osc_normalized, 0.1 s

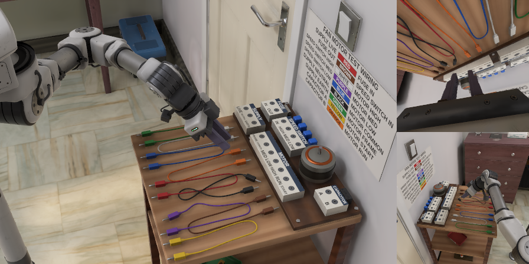R 653 -211 922, 48 -41 -78, 65 76 1, 24. Base. Camera 80 -944 1802, 41 61 -68, 83 -56 -1

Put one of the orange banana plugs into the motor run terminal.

[-0.020, 0.004, -0.050, -0.039, -0.062, 0.195, 0.56, 0.000, 0.000, 0.000]
